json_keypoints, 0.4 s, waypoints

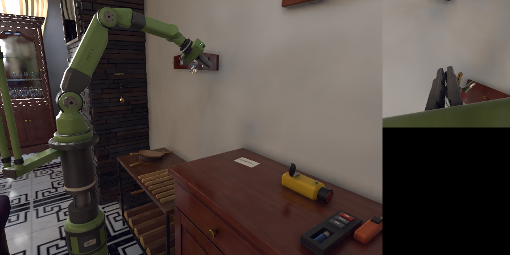R 465 391 1199, 70 38 -61, -71 45 -54, 8. Camera 605 -741 1216, -20 94 -26, 98 20 1
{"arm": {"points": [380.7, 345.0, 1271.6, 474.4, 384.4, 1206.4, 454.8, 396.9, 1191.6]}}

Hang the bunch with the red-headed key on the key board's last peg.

{"arm": {"points": [378.1, 348.7, 1273.5, 468.7, 391.7, 1206.7, 454.0, 401.3, 1196.2]}}
